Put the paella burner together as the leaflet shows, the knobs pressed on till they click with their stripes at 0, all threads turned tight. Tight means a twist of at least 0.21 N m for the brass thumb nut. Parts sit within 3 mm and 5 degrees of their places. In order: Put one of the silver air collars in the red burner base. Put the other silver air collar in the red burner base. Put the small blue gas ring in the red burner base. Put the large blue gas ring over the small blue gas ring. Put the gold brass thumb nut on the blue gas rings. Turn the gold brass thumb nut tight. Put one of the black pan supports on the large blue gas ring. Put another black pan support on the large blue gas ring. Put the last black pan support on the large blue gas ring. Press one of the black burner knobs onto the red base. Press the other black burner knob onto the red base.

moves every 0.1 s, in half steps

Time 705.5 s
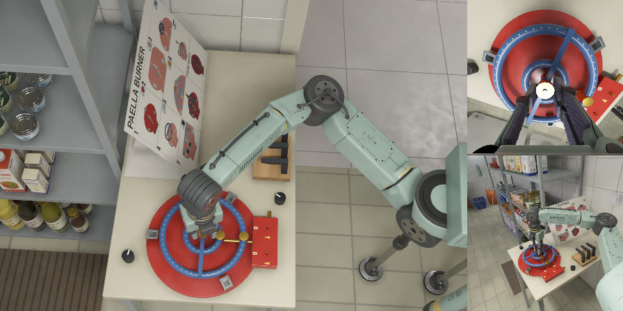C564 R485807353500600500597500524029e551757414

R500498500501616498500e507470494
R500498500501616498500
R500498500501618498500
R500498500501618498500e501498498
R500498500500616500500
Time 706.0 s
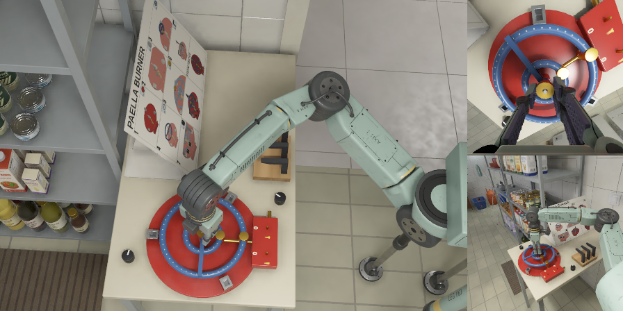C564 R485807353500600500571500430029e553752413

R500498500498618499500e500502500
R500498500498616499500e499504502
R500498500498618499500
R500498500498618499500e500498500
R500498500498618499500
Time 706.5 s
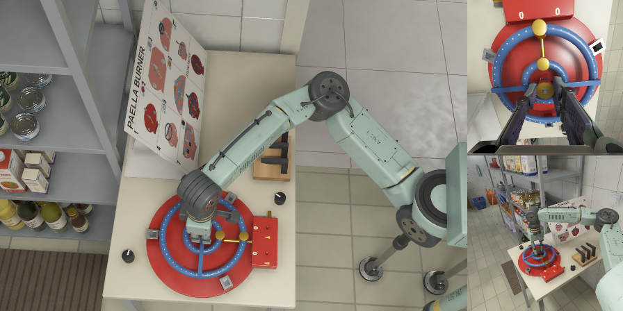C564 R485807353500600500476500403029e553752413

R500498500498616499500
R500498500498614499500e499506502
R500498500500616500500
R500498500500618500500e501502503
R500498500500616500500e498510504
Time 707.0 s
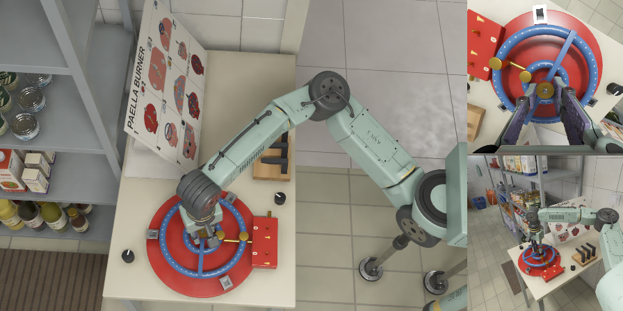C564 R485807353500600500404500472029e553752412

R500498500500616500500
R500498500500610500500
R500498500500570500500
hold
hold
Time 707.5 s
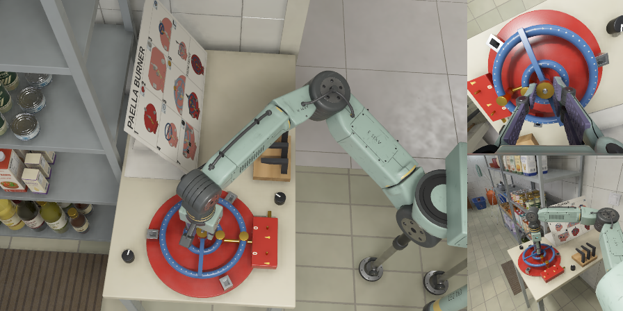C564 R485808353500600500409500542029e553751412

hold
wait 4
R500496500500500500510
R500496500500492500509e503494499
R500496500500454500500e499504502
R500498500500412500500
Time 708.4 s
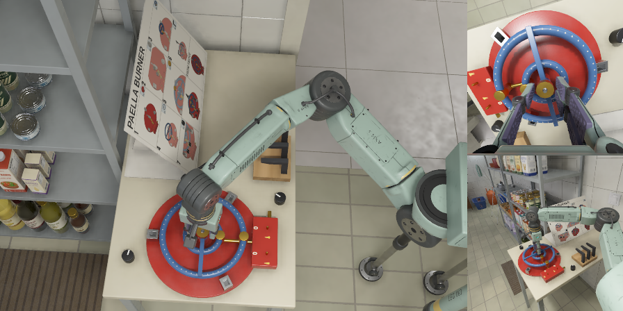C564 R485807353500600500403500523038e553751412

R500502500500388500500e493528506
R501502498500382500500
R501500498500382500500e492526503
R501500498500382500500
R500500500500382500500e496522505
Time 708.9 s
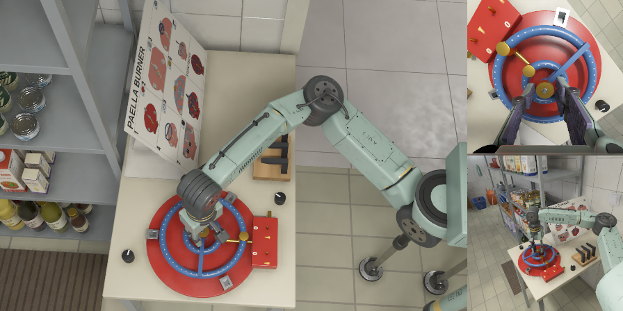C564 R485807352500600500431500428038e551758414

R500500500500382500500
R500500500500384500500e495522502
R500500500500380500500
R500500500500380500500e494518499
R500500500500382500500e500500500
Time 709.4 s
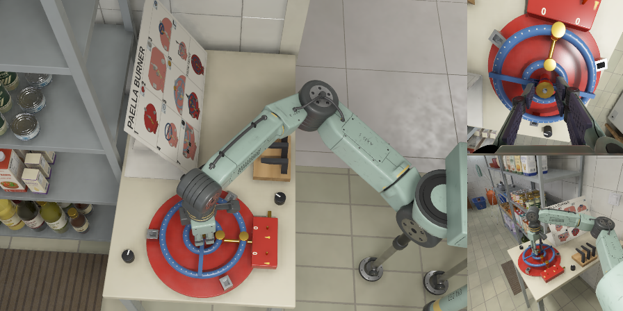C564 R485807353500600500527500404038e549764414

R500500500500382500500e504486500
R500500500502382501500
R500498500500382500500e499510502
R500500500500384500500e502496501
R499500502500382500500e504484500
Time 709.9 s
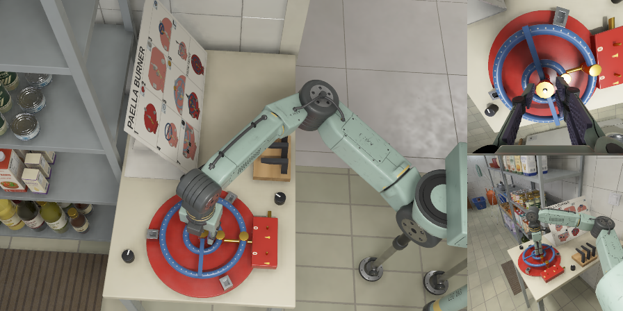C564 R485807353500600500597500474038e549764414

R500500500500382500500
R500500500500380500500e497514501
R500500500500384500500e500500500
R500500500499382502500e505488502
R500498500499380502500e502496501
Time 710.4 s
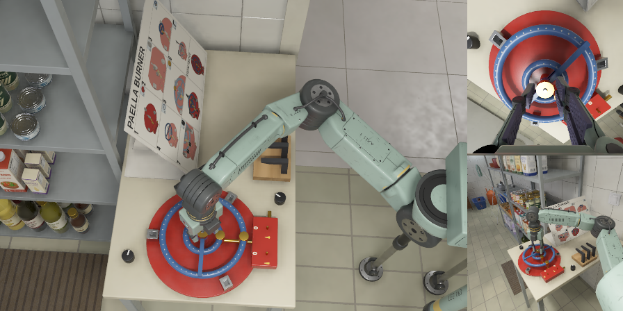C564 R485807353500600500571500571038e549763414

R500500500500380500500
R500500500500380500500e500500500
R500500500500384500500e503486499
R500498500500390500500e504492502
R501500498500428500500
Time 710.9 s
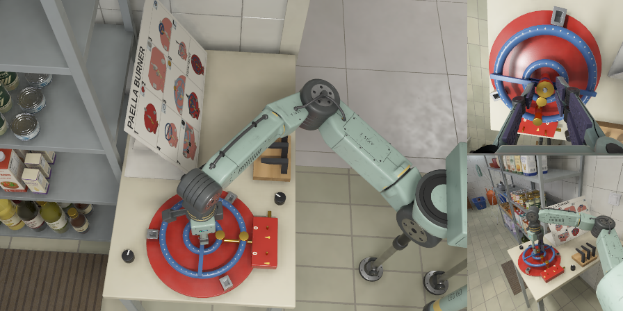C564 R485807353500600500478500598038e550763414

R500502500500468500500
R500500500
hold
R500500500500502500462
hold
R500500500500508500500
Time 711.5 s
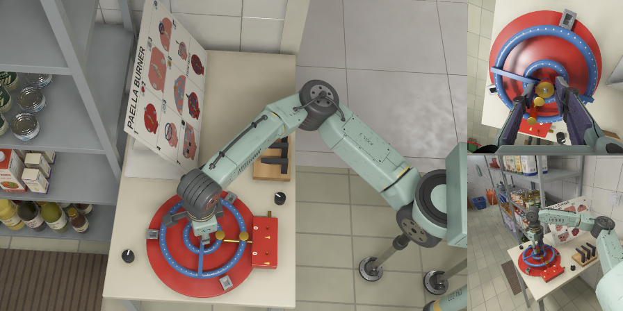C564 R485807353500600500473500596034e549764414

R500500500500546500500e503490499
R500500500500586500500
R500500500500610500500e505478498
R500500500500616500500
R500500500500616500500e507476499
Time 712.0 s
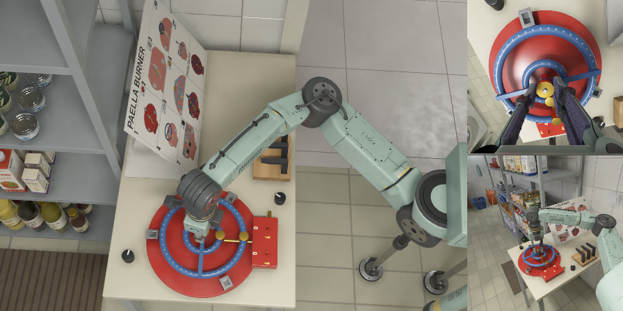C564 R485807353500600500542500591029e550760414

R500500500500614500500e508472497
R500500500500614500500
R500500500500616500500e509470495
R500500500500616500500
R500500500500616500500
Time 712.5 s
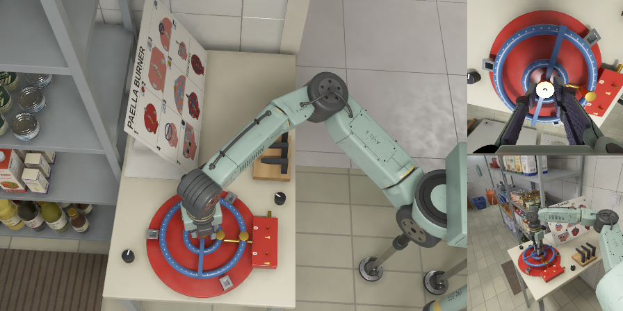C564 R485807353500600500599500511029e552753413

R500500500500614500500e500500500
R500500500500616500500
R500500500500616500500
R500500500500616500500e500500500
R500500500500614500500
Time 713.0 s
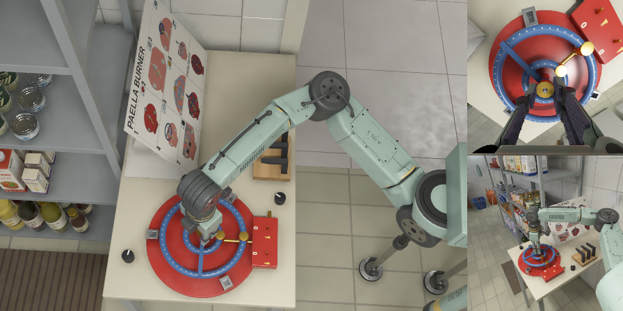C564 R485807353500600500562500421029e553752413

R500500500500614500500e499504502
R500500500500616500500
R500500500500614500500
R500500500500614500500e502500501
R500500500500614500500e499508502
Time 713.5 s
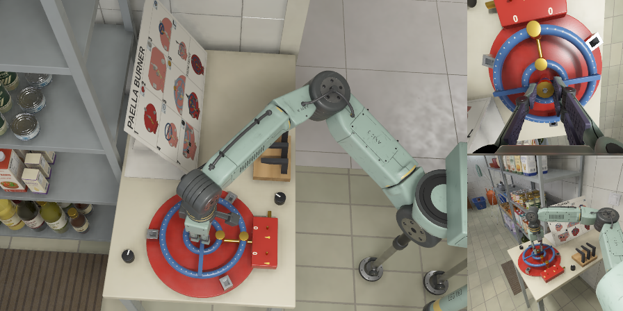C564 R485807353500600500467500406029e553752412

R500500500500616500500
R500500500500620500500e499504502
R500500500500620500500
R500500500500614500500
R499500497500596500500
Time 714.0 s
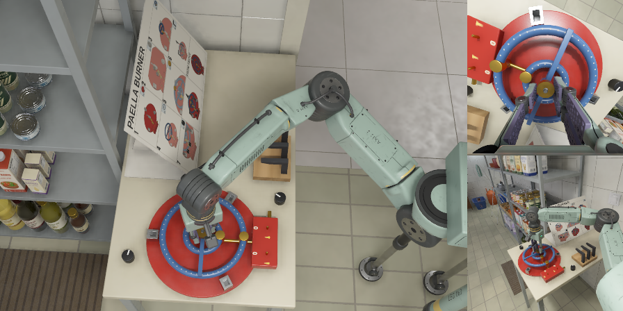C564 R485807353501600500403501477030e553752412

R498500499500574500500e498510504
R499500502499552502500
R501500503500536500500
R501500503502522501500
hold
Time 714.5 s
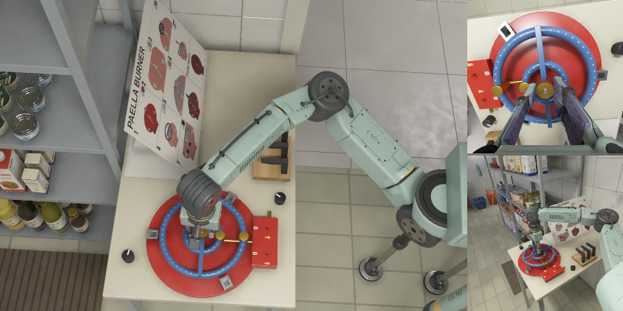C564 R485807352500600500402500518030e552752413

hold
R501500503500502500510
R501500503500502500508
R500500500
hold
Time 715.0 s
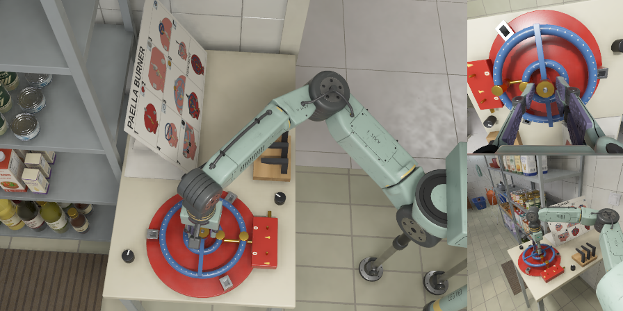C564 R485807353500600500402500519038e553752413

hold
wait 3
R500502500
hold
hold
hold
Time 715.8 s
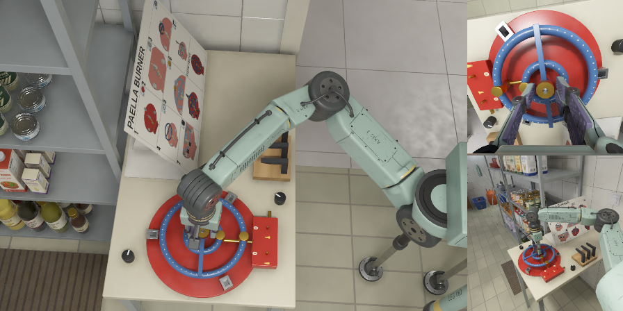C564 R485807353500600500402500519038e553752413

R502476501
R508454506500494500500
R528444526502474505500
R551452547501452512500
R567468561504438515500
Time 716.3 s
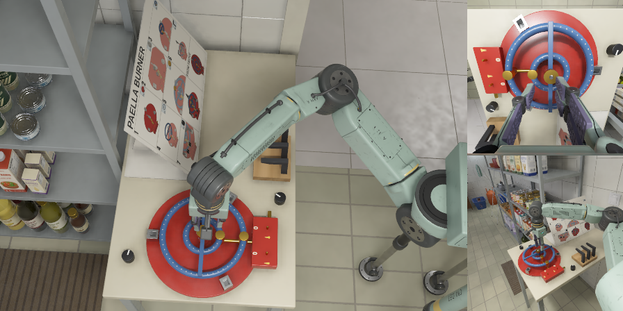C564 R491798357496600500400496502038e559750418

R574484564507434514500e589512570
R574494564510432513500e592522568
R575496567510430513500e598532566
R574496566511432514500e599538558
R575496567514432513500
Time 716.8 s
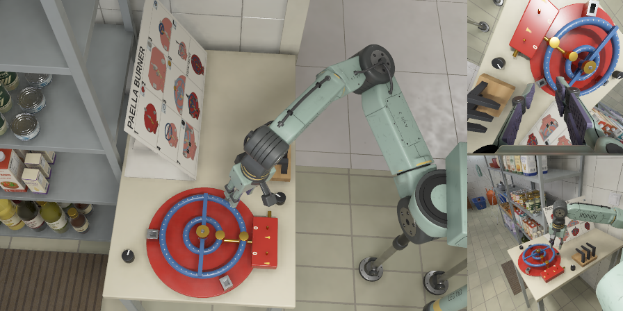C564 R510795374481598501418485445038e584756435

R575494567516432514500
R575494568518432513500
R575496567520434513500e610560529
R574496566523436512500e614556520
R568496559521442512500e615540508
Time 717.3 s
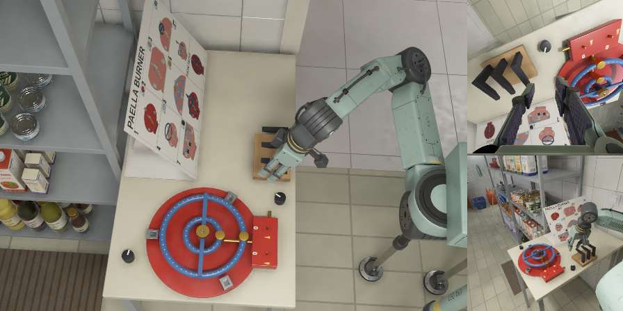C564 R529793390467594502464490407038e612771443

R557496549520450509500e603530500
R541498536515464507500e574524496
R526498525509476504500
R512500512
R505500504503496499500
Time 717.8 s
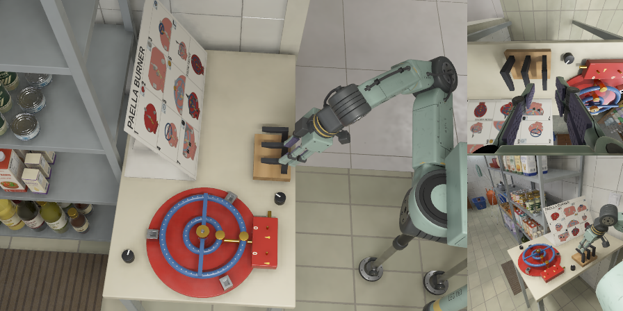C564 R539792399461592502493499400038e629777443

hold
hold
hold
R491520500500500500489
R484542502500498500500
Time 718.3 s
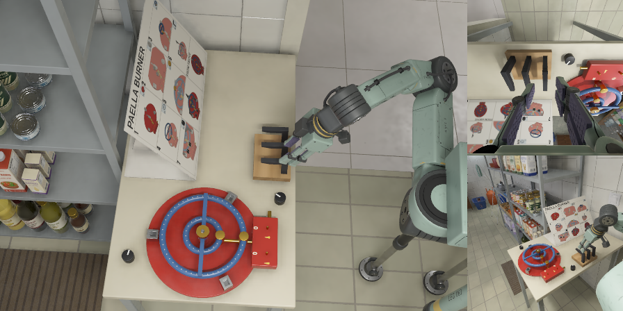C564 R538794399461592503493500400038e629778443

R482560501
R487560501
R494550499e509530500
R498532499e513516499
Re504510500
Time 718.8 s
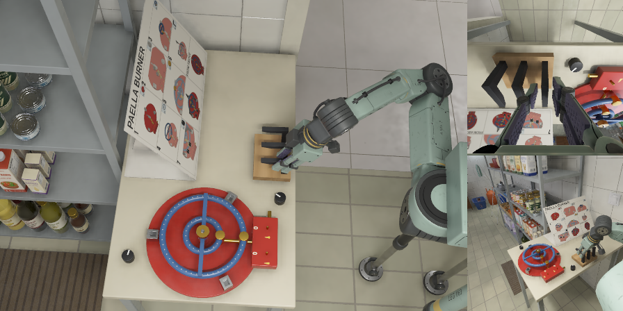C564 R535807399461592502494500400027e629786443

R500504500
hold
hold
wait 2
R500500500500498500473
hold
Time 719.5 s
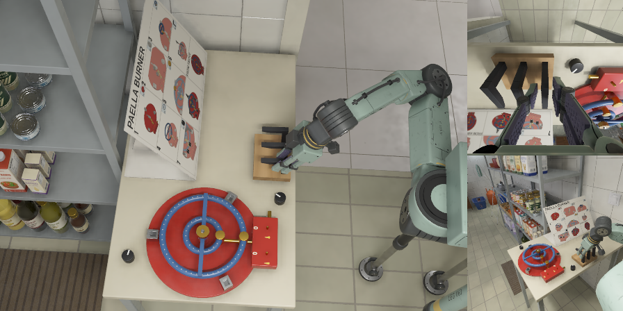C564 R535807399461592502495500400027e629787443

hold
hold
hold
hold
hold
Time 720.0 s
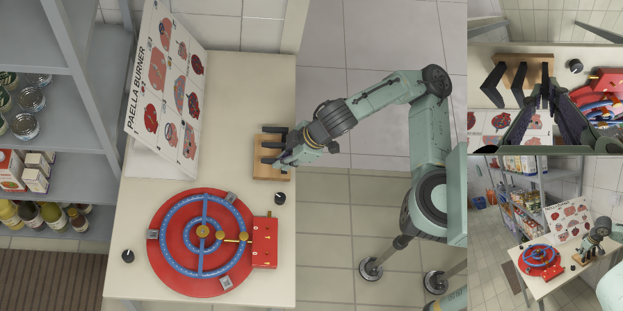C564 R535807399461592502495500400012e629787443

hold
hold
hold
R498476499
R492452494500492500500e480468504
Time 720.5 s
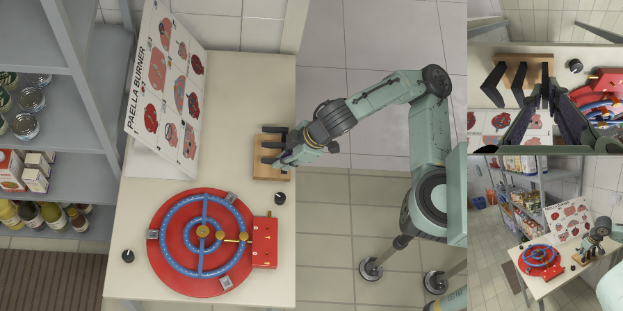C564 R535806399461592502495500400012e628786443

R466446478499470497500
R437458461500446496500
R421476451500432496500
R418486448498426499500
R420490449496428505500e403514492
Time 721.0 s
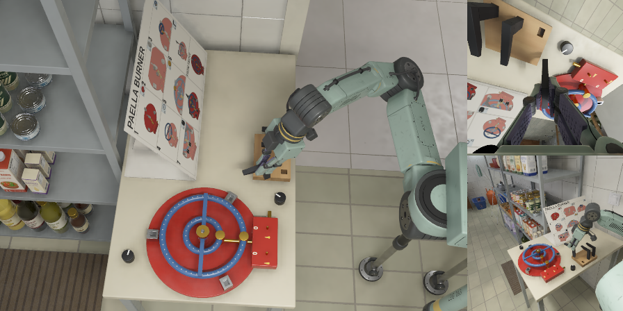C564 R520797390468594485540499408012e606782444

R420492449494430508500e408514485
R425492453493434510500e414516481
R434498457495440511500e422518478
R454506471496460509500
R474516484497480507500
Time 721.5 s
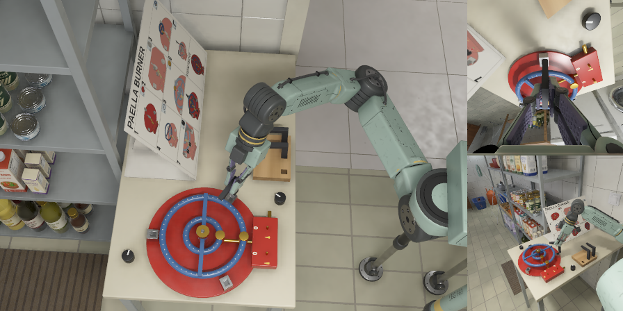C564 R503796379476590465581499442012e586786439

R492514494498494504500
hold
hold
R502498501500500500500
hold
hold
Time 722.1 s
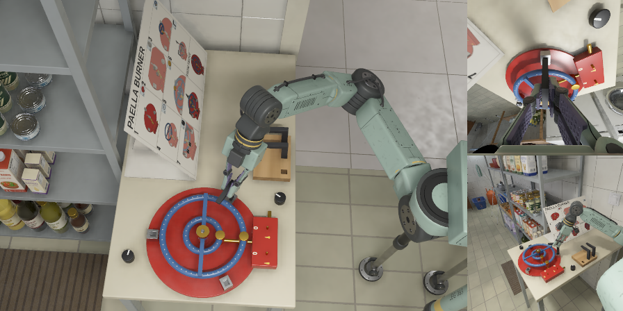C564 R502798378475590464583500444012e585788439

R500506500500498500500
R502512501
R502514501
R500510500
R501508498
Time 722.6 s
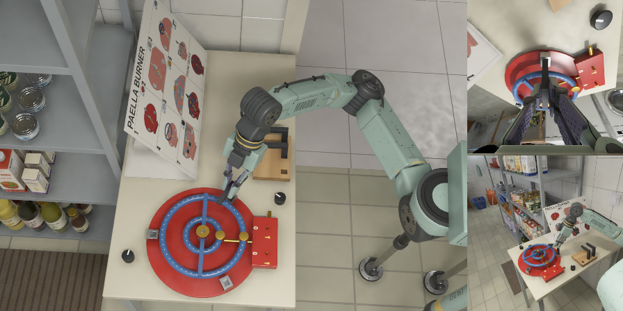C564 R502799378475590463583501445012e586789439

hold
hold
R500502500
R500496500
R500492500
R500488500
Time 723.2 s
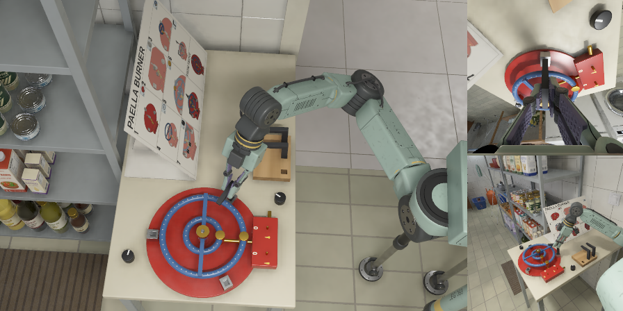C564 R502799378476590463583500445012e585789439

hold
R500496500
hold
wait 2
R499504497
R499510497
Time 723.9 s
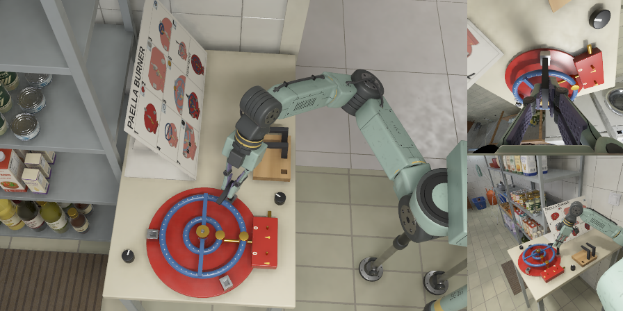C564 R502799378476590463583500445012e585788439

R499512497
R500510500
R500506500
hold
hold
hold
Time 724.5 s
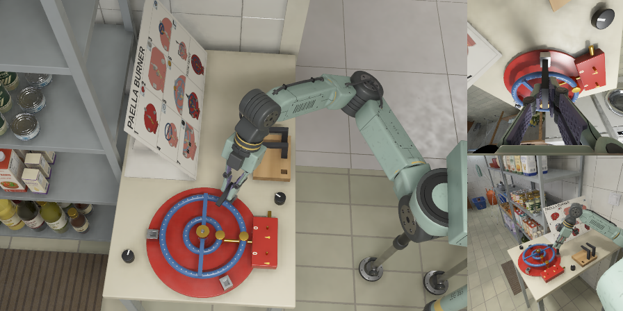C564 R502801378476590463583500445012e585790439

R502512501
R502522501
R500524500
R500514500
R500506500
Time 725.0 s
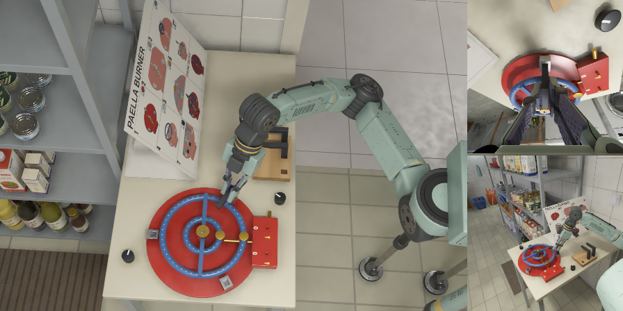C564 R502805378476590463583500445012e586793439

hold
hold
R500502500500500500510
R500502500500500500509
hold
hold
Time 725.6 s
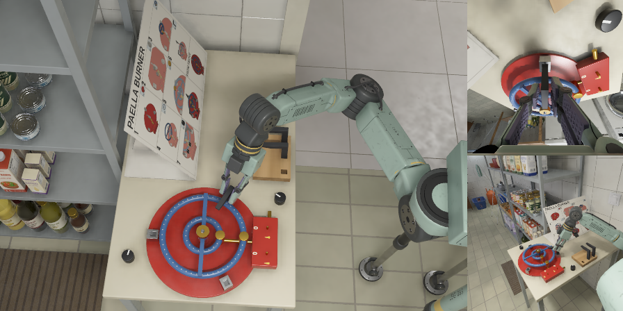C564 R502805378476590463583500445021e586793439

hold
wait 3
R503474503500502500506
R511450509501508498500
R538446532505530494500
R566464558507552490500e574460525
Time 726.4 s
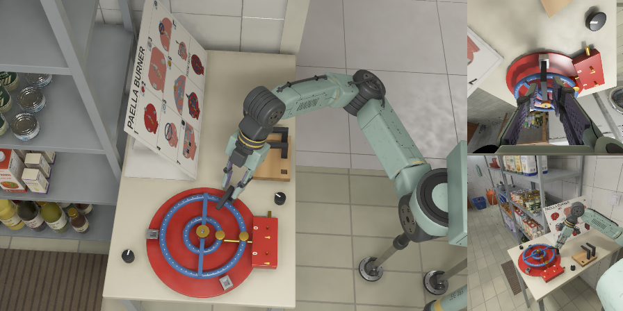C564 R505798380474591467578500438027e588788440

R585478575506566492500e605466525
R588486579503570493500e612478519
R588490579502572495500e615484512
R589494579503572497500e618488505
R583490574502568501500e625468495
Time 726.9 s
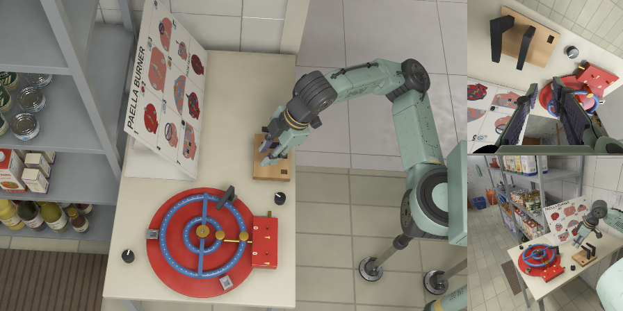C564 R527794400465593489528500404027e617783444

R574492564501560503500e622462487
R552494545499542502500e592472486
R534498531499528502500
R515498515
R505498504500504500500
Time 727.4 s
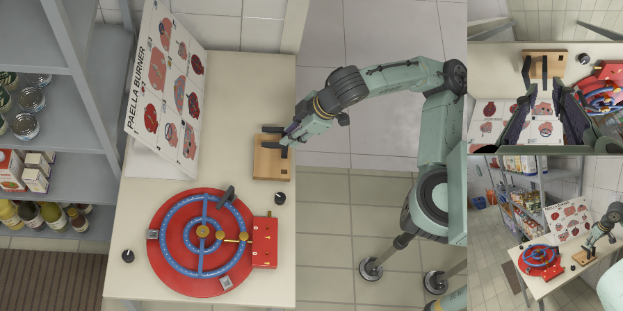C564 R540792410461592502493500400027e637778441

R500500500
hold
hold
hold
R492520499
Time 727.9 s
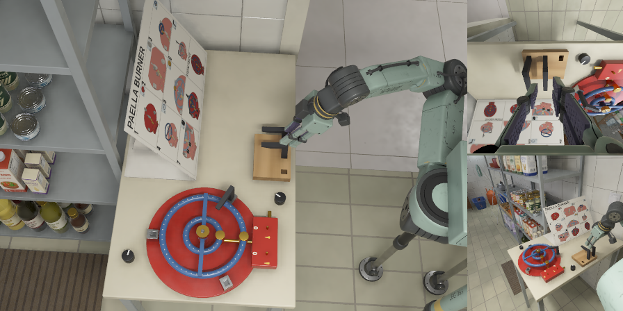C564 R540792411461592502493500400027e637778441

R485540500
R483558499502498501500
R487560501
R492548499
R496532498
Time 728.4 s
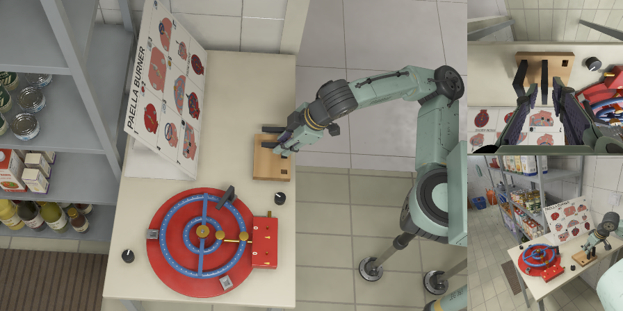C564 R536806410461592503494500400027e636786441

R500516500
hold
hold
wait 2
R500500500500500500473
hold
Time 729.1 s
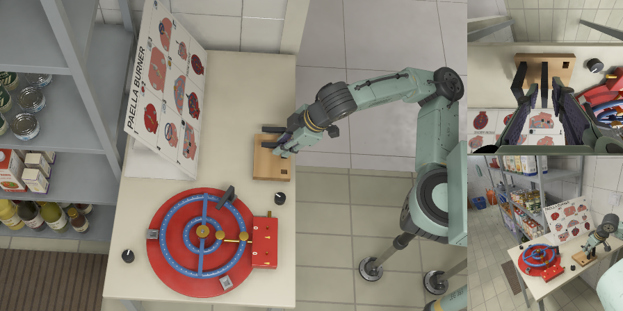C564 R536807410461592503494500400022e636787441

hold
hold
hold
hold
hold
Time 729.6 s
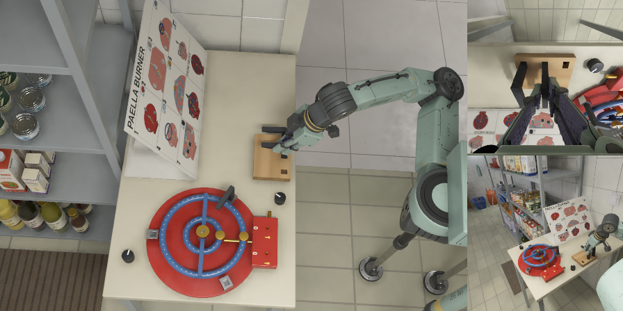C564 R536807410461592503494500400012e636787441

hold
hold
hold
R500476500
R498450495500502500500
R488432473498510499500
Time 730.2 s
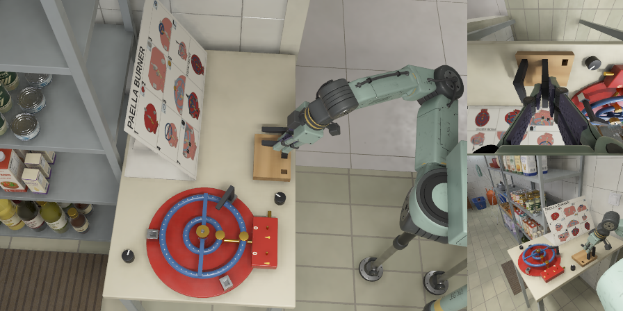C564 R536802410461592503494500400012e635784442

R476432446499520497500
R463454420500528496500e412404505
R457476404500532496500e399400494
R454490396501536498500e389402483
R456490397500536500500e385402468
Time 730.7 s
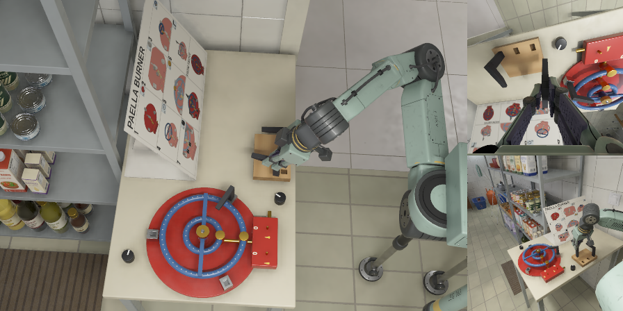C564 R527792390466593512469501405012e612761441

R456492397500536500500e382406456
R455490399500536500500e379416443
R455490399502536501500e366446438
R456490397501536503500e364462426
R454492396503536503500e364478417
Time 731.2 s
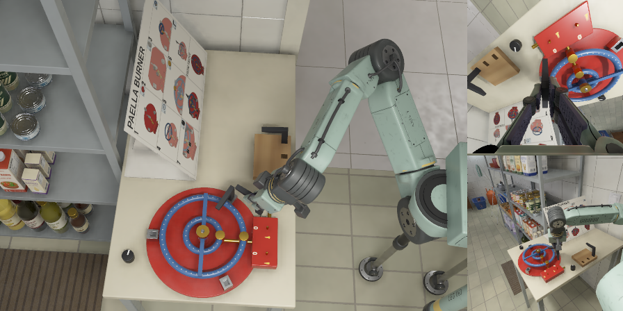C564 R515790364472593524441503420012e579743427

R455492399503536503500e381474408
R457492395502536505500e386486398
R456490397504536506500e396494394
R456492397504534506500
R458498402506532507500
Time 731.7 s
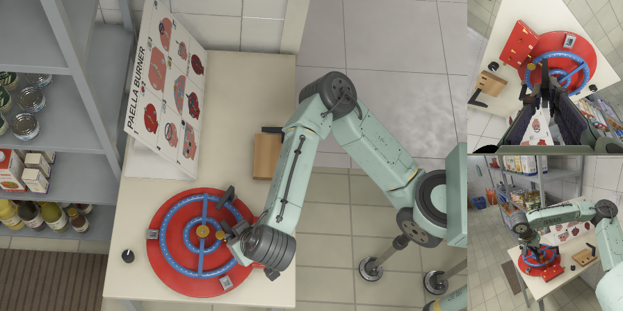C564 R504788338479591535418503443012e550739400

R465522421505526509500
R476546446502518505500
R488550473500510504500
R495536491
R500518500
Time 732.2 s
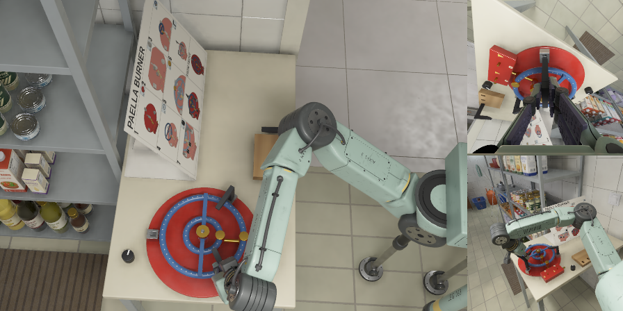C564 R498797325480589541410501456012e540741386

hold
hold
hold
hold
R502504501
R504510502e501498503
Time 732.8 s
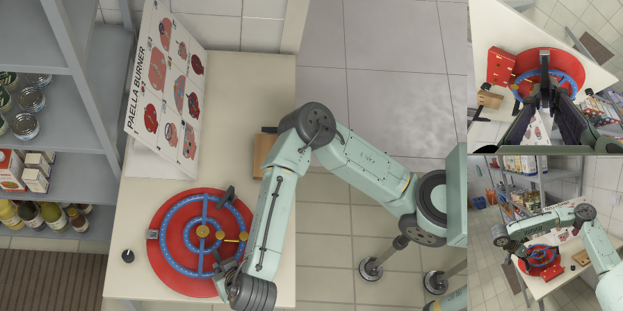C564 R498798326480589541411500455012e540742386

R504514502e501500503
R502512501e499502502
R500508500e497506501
R500504500501500498500e498502499
Re501498498
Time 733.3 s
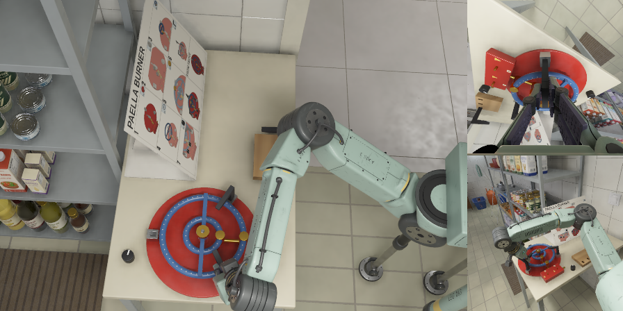C564 R499801326480589541411500455012e540742387

hold
R502500501
R502510501
R502522501
R500524500
